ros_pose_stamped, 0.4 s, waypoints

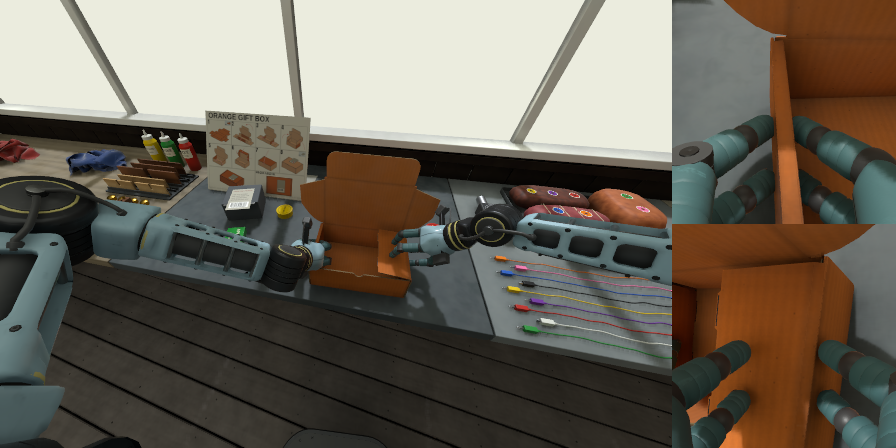R 524 -129 87, 31 54 -78, 8 -83 -55, 41, tips 19 -28 131, 19 29 131, -19 30 131, -19 -31 132. L 535 101 58, 76 -12 -64, -13 -99 3, 5, tips 19 9 132, 19 -12 133, -19 -11 127, -19 10 126. Base. Head 6 43. Camera 136 8 535, 73 7 -68, 10 -99 0
right_pose: {position: {x: 0.5241, y: -0.1286, z: 0.0874}, orientation: {x: -0.943, y: 0.006, z: -0.162, w: 0.289}}
right_gripper: {position: 0.0411}
right_thumb: {thumb_x: 0.0187, thumb_y: -0.0280, thumb_z: 0.1312}
right_index: {index_x: 0.0186, index_y: 0.0292, index_z: 0.1309}
right_middle: {middle_x: -0.0186, middle_y: 0.0298, middle_z: 0.1308}
right_ring: {ring_x: -0.0186, ring_y: -0.0311, ring_z: 0.1316}
left_pose: {position: {x: 0.5351, y: 0.1006, z: 0.0583}, orientation: {x: 0.905, y: -0.052, z: 0.421, w: 0.041}}
left_gripper: {position: 0.0054}
left_thumb: {thumb_x: 0.0185, thumb_y: 0.0092, thumb_z: 0.1318}
left_index: {index_x: 0.0186, index_y: -0.0123, index_z: 0.1330}
left_middle: {middle_x: -0.0186, middle_y: -0.0114, middle_z: 0.1268}
left_ring: {ring_x: -0.0186, ring_y: 0.0097, ring_z: 0.1264}
base: {forward: 0.0000, left: 0.0000, turn_left: 0.000}
head: {pan: 0.100, tilt: 0.749}

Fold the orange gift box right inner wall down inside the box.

right_pose: {position: {x: 0.5271, y: -0.1302, z: 0.0673}, orientation: {x: -0.967, y: 0.001, z: -0.159, w: 0.201}}
right_gripper: {position: 0.0339}
right_thumb: {thumb_x: 0.0187, thumb_y: -0.0219, thumb_z: 0.1312}
right_index: {index_x: 0.0186, index_y: 0.0295, index_z: 0.1309}
right_middle: {middle_x: -0.0186, middle_y: 0.0298, middle_z: 0.1318}
right_ring: {ring_x: -0.0186, ring_y: -0.0251, ring_z: 0.1316}
left_pose: {position: {x: 0.5347, y: 0.0993, z: 0.0585}, orientation: {x: 0.905, y: -0.052, z: 0.419, w: 0.042}}
left_gripper: {position: 0.0000}
left_thumb: {thumb_x: 0.0184, thumb_y: 0.0045, thumb_z: 0.1300}
left_index: {index_x: 0.0186, index_y: -0.0029, index_z: 0.1298}
left_middle: {middle_x: -0.0186, middle_y: 0.0033, middle_z: 0.1190}
left_ring: {ring_x: -0.0186, ring_y: 0.0018, ring_z: 0.1228}
